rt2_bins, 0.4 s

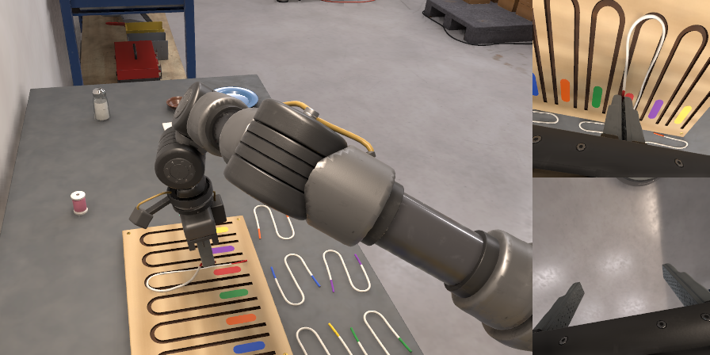R 554 -260 966, 0 0 -100, 0 100 0, 110. L 469 613 925, 0 -17 -99, 100 1 0, 2. Camera -209 717 1559, 79 -23 -56, -25 -97 5

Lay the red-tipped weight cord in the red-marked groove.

0 128 128 128 128 128 128 0 128 98 101 121 128 128 255
